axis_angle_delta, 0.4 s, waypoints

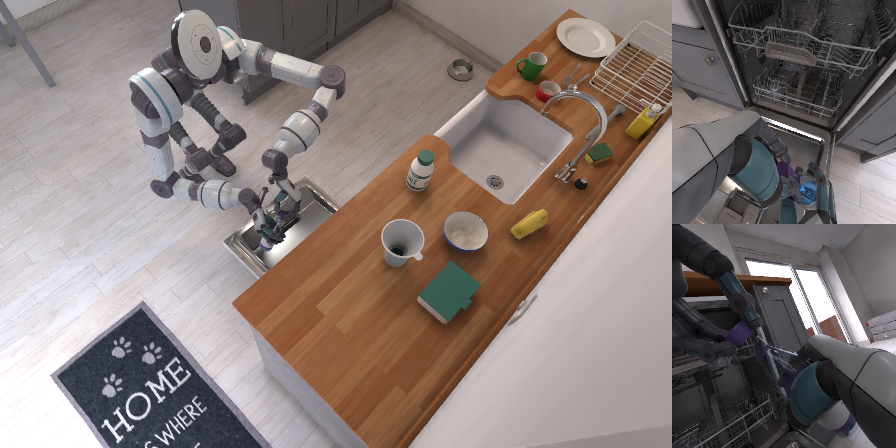R 820 -132 287, 90 22 -36, 38 -79 48, 11, tips 21 41 151, 30 80 153, 6 67 152. L 787 -82 404, 1 -53 -85, -74 -57 35, 20, tips 24 -35 153, 31 -76 154, 5 -76 154. Base. Camera 1587 -725 2147, -30 38 -87, 72 69 5

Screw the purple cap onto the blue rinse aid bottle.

right position: 0.0 0.0 0.0; rotation: -0.77 0.62 0.12 0.1; gripper: 0.0; thumb: 0.3 2.0 -0.5; index: 0.0 -1.1 -0.2; middle: 0.0 -0.4 -0.1
left position: 0.0 -0.2 -0.3; rotation: -0.35 -0.92 0.16 0.1; gripper: 0.6; thumb: 0.0 -1.0 -0.2; index: -0.1 0.7 -0.2; middle: 0.1 0.3 -0.1
base: 0.0 0.0 0.0
